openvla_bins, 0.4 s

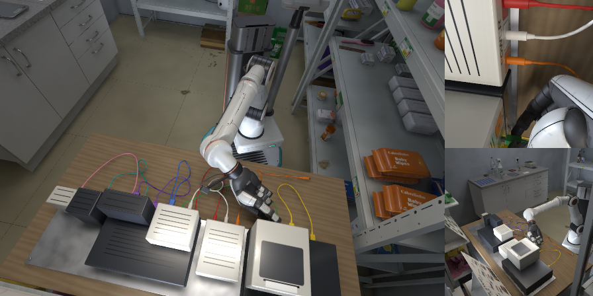R 166 230 705, 75 56 -35, 6 47 88, 0, tips 18 55 176, 23 82 178, 9 64 89, -14 61 79, -31 59 72. Base. Camera 810, 5 -57 -82

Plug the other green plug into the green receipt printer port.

128 129 127 128 128 128 0 128 128 128 128 128 128 128 128 128 128 128 128 128 128 128 128 128 128
